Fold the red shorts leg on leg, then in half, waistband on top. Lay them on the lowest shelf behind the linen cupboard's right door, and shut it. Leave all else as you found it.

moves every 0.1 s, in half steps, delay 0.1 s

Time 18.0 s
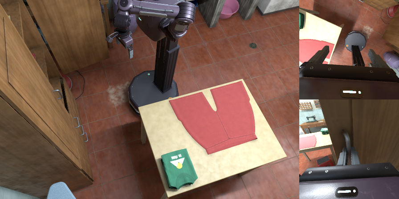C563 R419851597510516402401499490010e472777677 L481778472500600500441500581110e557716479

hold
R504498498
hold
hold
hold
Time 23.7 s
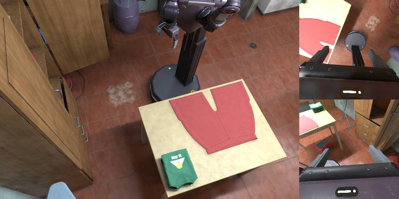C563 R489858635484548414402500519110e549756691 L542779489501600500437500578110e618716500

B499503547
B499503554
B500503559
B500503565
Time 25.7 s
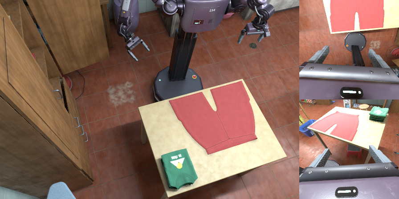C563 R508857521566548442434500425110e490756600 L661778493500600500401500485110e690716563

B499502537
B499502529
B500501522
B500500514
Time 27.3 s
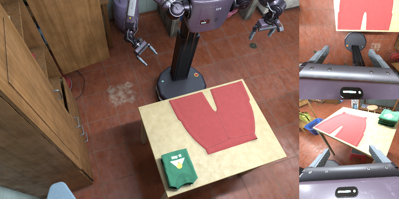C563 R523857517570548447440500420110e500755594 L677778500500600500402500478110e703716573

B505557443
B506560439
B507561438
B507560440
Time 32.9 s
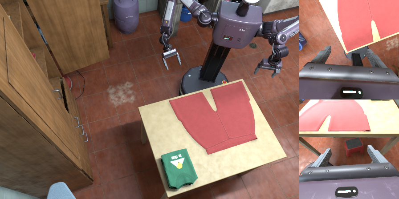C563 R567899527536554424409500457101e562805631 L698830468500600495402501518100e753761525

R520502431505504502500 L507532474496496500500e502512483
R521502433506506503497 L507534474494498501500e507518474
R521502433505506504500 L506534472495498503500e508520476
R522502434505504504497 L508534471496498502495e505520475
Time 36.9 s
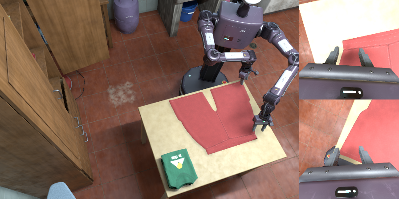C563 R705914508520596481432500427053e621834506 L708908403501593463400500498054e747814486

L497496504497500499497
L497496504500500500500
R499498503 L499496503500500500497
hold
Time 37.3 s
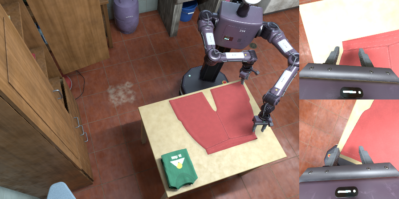C563 R706914508520596482432500427053e622834507 L708908403501593462400500498051e747814486

L499498503
hold
hold
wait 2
R496498502 L498496505
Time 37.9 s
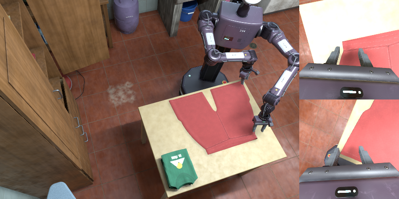C563 R706914508520596482432500427053e622834507 L708908403501593462400500498051e747814486

hold
R496500502
hold
hold
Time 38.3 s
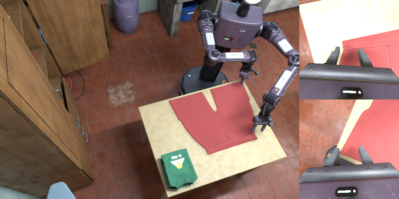C563 R706914508520596482432500427053e621834507 L708908403501593462400500498051e747814486

R499506503 L500510504
R500516504500500500497 L502522504
R500522504 L504532503
R500524504 L502536504
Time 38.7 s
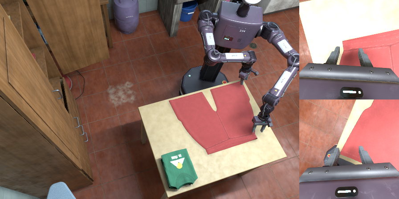C563 R706916508520596482432500427053e622835507 L709911403501593462400500498051e747816486

R501524506 L502536504
R501524506498500501497 L502536504500500500497
R501526506 L502536504e491536496
R503524505 L504534503e492534497
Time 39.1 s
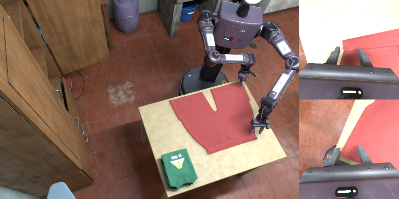C563 R706922509519596481432499427049e623838507 L709920403501593463400500498051e746821485

R502522504 L505532504
R500518504 L502526504
R497510504 L500516504
hold
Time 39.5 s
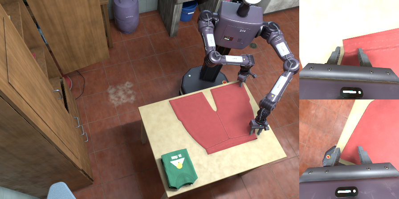C563 R707927510520596481432500427049e624840508 L710927403501593463400500498048e745826485

hold
R499498503
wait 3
R499500503 L501498502
R499502503 L500500500
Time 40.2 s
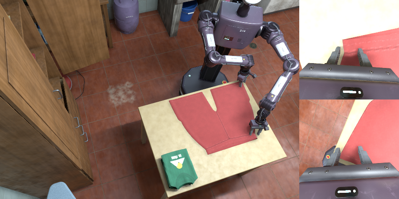C563 R707927509520596481432499427049e624841508 L710927403501593463400500498048e745826485

R500504500 L498502501
R500504500 L498504501
R501504502 L498504501
R501504502 L498502501
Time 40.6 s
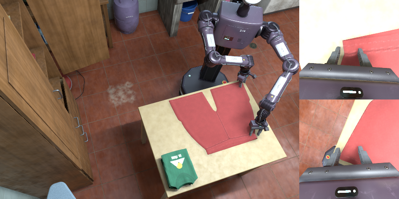C563 R707928509519596481432499427049e624841508 L710928403501593463400500498048e745827485

R501504502 L498502501
R498504501 L499502503
R498504501499500498497 L499502503
R500504500499500498496 L498502501
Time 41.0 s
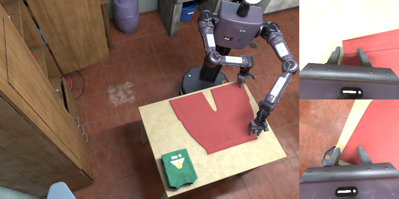C563 R707930509520596481432500427049e624842508 L710929402501593463400500498048e744828485

R500504500500500500509
hold
R501504502 L501502502
L501502502
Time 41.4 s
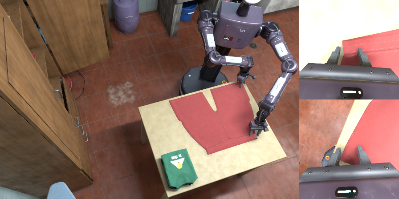C563 R707930509520596481432499427048e624842509 L710929402501593462400500498048e744828485

hold
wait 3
R498504501502500499493 L500502500500500500494
hold
hold
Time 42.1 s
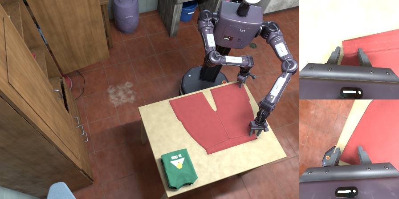C563 R707930509519596481432499427048e624842509 L710930402500593463400499498047e744829485

hold
L503504501
R502506504
R502504504502498499493 L501502502501500497493
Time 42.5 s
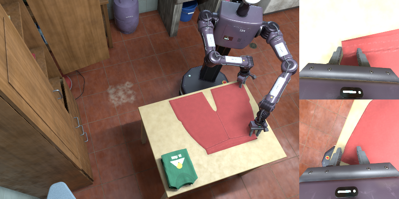C563 R707930509519596480432499427042e624842509 L710930402500593463400499498042e744829485

R499504503 L498504501
R498504501501500497494 L499504503499498498494
R497504499 L496504502
R496506500502500499494 L498504501499500498493
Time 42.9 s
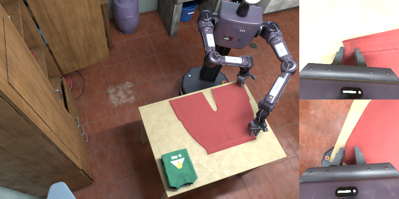C563 R707930508520596480432499427029e624842508 L709930402500593463400499498029e743829485

R495506498 L496504502
R496504500502500499493 L497504504502500499494
R495506498 L495506503
R496506500502500499494 L495504503499500498493
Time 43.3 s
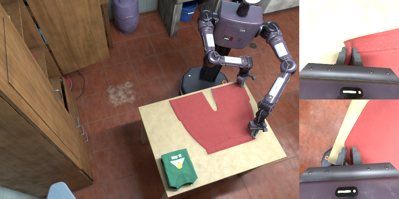C563 R706930507520596481432499427017e623842508 L708930402500593463400499499017e742829484

R495506498 L495504503
R496504500500498500494 L494506501500500500494
R495506498500498500494 L492504502500500500494
R493506495 L488504502500500500500
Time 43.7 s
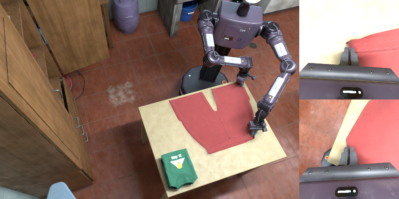C563 R706930507520596481432499426004e622842508 L708929402500593463400500498004e742829484

R490506494 L488506502
R490506494 L488504502
hold
R492508497 L492506502
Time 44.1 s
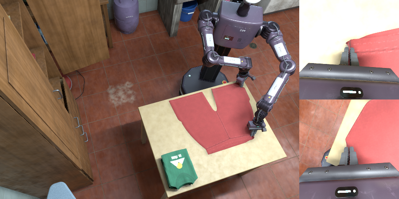C563 R705930506521596481432500426004e621842508 L707929402501593463400500498004e741829484

hold
hold
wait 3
R489494497501504502500 L489500501
R486482494 L487494500501500502500
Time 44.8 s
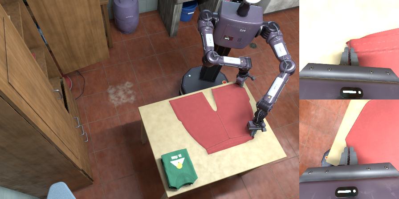C563 R705930506521596481432500427004e620842508 L707929402501593463400501498004e740829484

R487470496501504502500 L487488500
R487464498499506503500 L490482503
R488462499498506501500 L493480504498498501500
R487462500500506500500 L492480502
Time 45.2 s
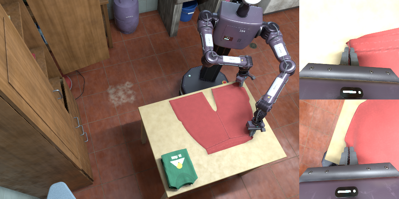C563 R702922504519596480429499430003e618838507 L704927402501593463400500497003e740828484

R482460496501508502500 L491480500500498500500
R479460495501510502500e492460493 L491480500500496500500
R478458493503510501500e489446492 L490480503
R477458494503508501500e486444494 L490480503498498501500
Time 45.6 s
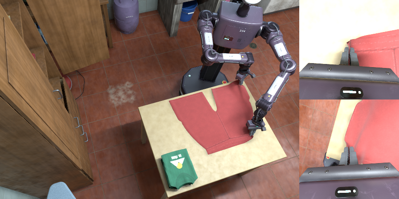C563 R698913503517597480424500435004e616830506 L702923401501593463400499495003e740826484

R475458495501510502500e487446496 L491478500497496499500
R475458495501510502500e488444502 L491478500
R474458493501510502500e488444502 L489478501498498501500
R471460492501510502500e477458503 L490482503500496500500
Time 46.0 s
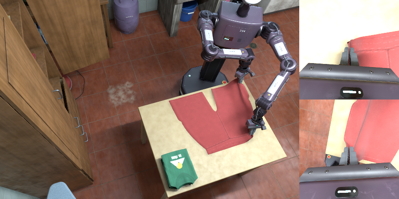C563 R693905501514597480420499440004e614821505 L701919401502592462400499494003e739824483

R471458492503510501500e480458506 L489478501499496498500
R469462493503510501500e477454508 L487478500497496499500
R469464493503510501500e477464508 L488480499498496501500
R469464493501512502500e474474507 L489482501500496500500
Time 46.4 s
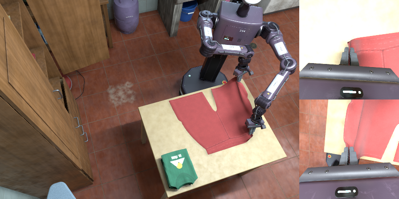C563 R687897499512597480416500446004e609810507 L698915401503592461400499490003e738823483

R469466492501512502500e476468510 L489482501500496500500
R469468492503510501500e478460514 L487482500497496499500
R469468493503508501500e475466513 L489482501
R469470493501508502500e476466515 L489482501500498500500
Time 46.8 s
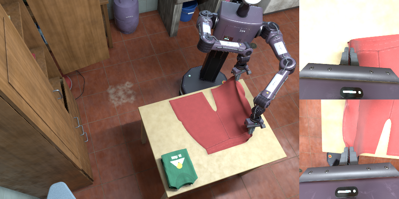C563 R679889496510598481411500454004e603801510 L696911400505592461401500488003e736821483

R469472493501510502500e480464517 L488484499500496500500
R472474494501510502500e478472514 L488486499
R472478494500508500500e474484511 L489486501497498499500
R475482495500506500500 L492488502
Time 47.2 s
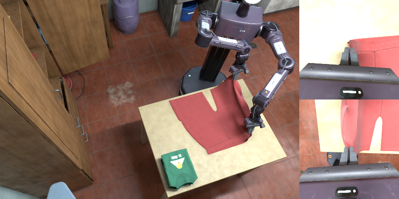C563 R674884495508598481409499459004e599795512 L694908399505592461401500486003e734820483

R486488498 L495492503500498500500
hold
R499498503
hold
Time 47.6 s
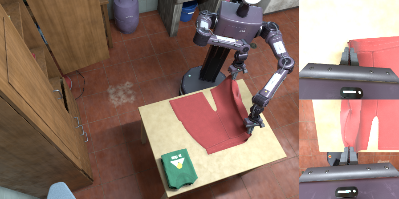C563 R671882494507598481408499461004e596794514 L693907399506592460401499485003e733820483

hold
hold
hold
hold
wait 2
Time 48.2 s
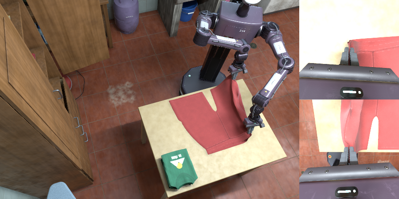C563 R671882494507598481408499461004e596794514 L693907399506592460401500485003e733820483

hold
hold
hold
hold
B503496500
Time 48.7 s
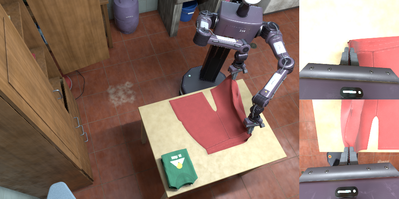C563 R671882494507598481408499461003e596794514 L693907399506592460401500485003e733820483

B508486500
B514474500
B520464500
B525456500
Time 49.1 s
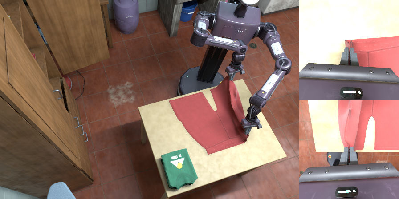C563 R661882491507598480408499461004e585794510 L682907396505592460401499485003e721820479

R496500502502500499500 B528450500
B530447500
B530446500
B529448500
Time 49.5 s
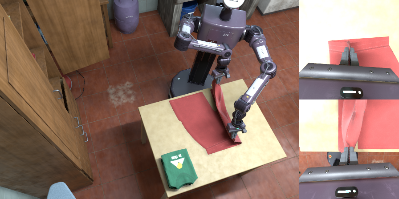C563 R638882483507598481408500461004e566794504 L660907389506592461401500485003e703820473

B526453500
B523460500
B518468500
B512478500
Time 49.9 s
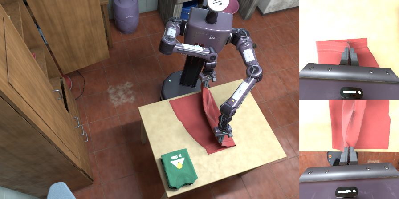C563 R616882477508598481408500461004e544794497 L637907382506592460401500485003e680820466

B506490500
hold
hold
hold
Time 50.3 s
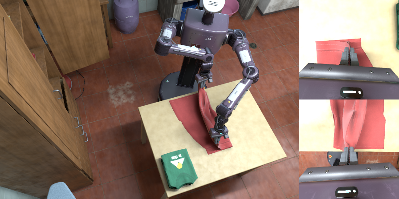C563 R612882475507598481408500461004e537794495 L633907381506592460401500485003e674820464

hold
hold
hold
hold
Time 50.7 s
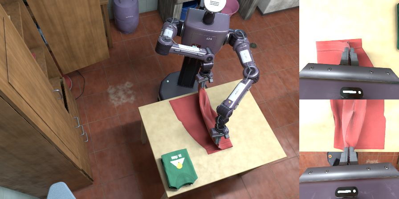C563 R612882475507598481408500461004e537794495 L634907381506592461401500485003e674820464

hold
hold
hold
hold
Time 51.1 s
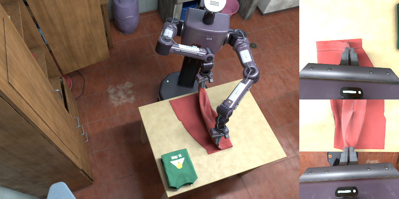C563 R613882475507598481408499461004e537794495 L634907381506592460401499485003e674820464

hold
hold
hold
R486502498503502496500 L497502504499500498500
R470504495504504491500 L495504503498498496500
